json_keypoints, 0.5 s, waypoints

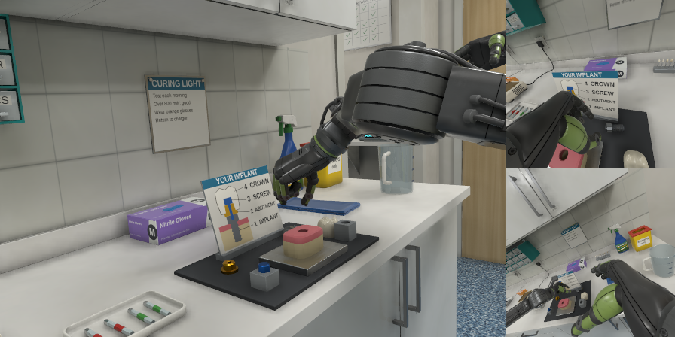R 479 -145 358, 9 89 -45, 99 -11 -2, 96, tips 15 -12 123, 21 106 124, 4 106 125, -13 107 122, -28 104 102. L 667 203 103, 32 -22 -92, -69 -72 -7, 17, tips 16 -24 124, 16 -68 125, 6 -44 74, -10 -40 65, -21 -39 59. Camera 77 753 292, 79 -60 -14, -61 -79 -7
{"right": {"points": [468.6, -251.7, 411.3, 421.2, -138.8, 358.7, 536.5, -151.0, 356.4], "thumb": [14.9, -12.0, 123.1], "index": [21.1, 105.6, 124.2], "middle": [3.9, 106.3, 125.3], "ring": [-12.6, 106.7, 121.6], "little": [-28.1, 104.3, 102.2]}, "left": {"points": [628.7, 229.5, 213.5, 654.7, 189.4, 101.9, 680.0, 215.7, 104.4], "thumb": [15.5, -24.1, 123.9], "index": [15.9, -67.6, 124.9], "middle": [6.1, -43.8, 73.6], "ring": [-9.6, -40.1, 65.4], "little": [-21.1, -38.8, 58.8]}}

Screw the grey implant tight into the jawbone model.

{"right": {"points": [468.6, -251.6, 411.3, 421.3, -138.7, 358.6, 536.6, -151.0, 356.4]}, "left": {"points": [641.8, 236.2, 170.0, 673.2, 179.3, 67.2, 706.6, 198.9, 74.1], "thumb": [14.6, -23.0, 124.5], "index": [15.4, -70.2, 125.5], "middle": [5.5, -43.9, 74.4], "ring": [-9.6, -40.2, 66.5], "little": [-21.1, -38.9, 59.2]}}
